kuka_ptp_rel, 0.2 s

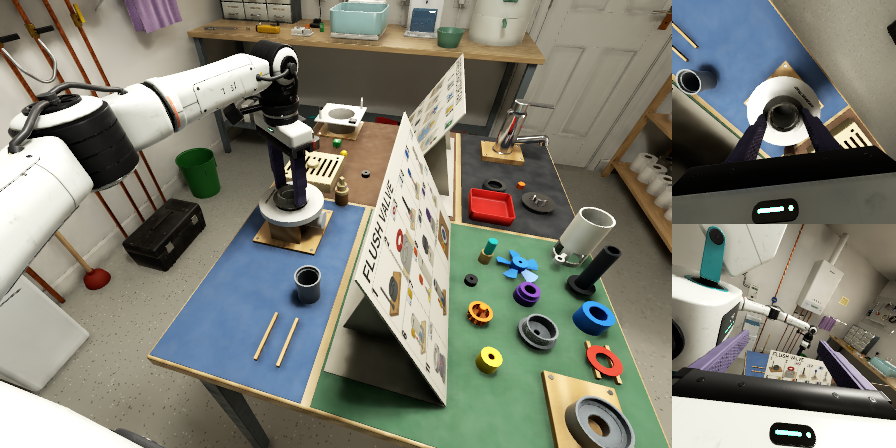R joints 22 44 41 131 -45 86 -27, 271 -199 453, 19 98 -7, 95 -16 27, 128. L joints 86 32 -83 49 -95 92 168, 615 322 109, 0 0 -100, 48 88 0, 66. Torso joints 372. Base. Camera 147 30 524, 68 27 -69, 37 -93 0

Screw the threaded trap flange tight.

L: GRIP(26.4)
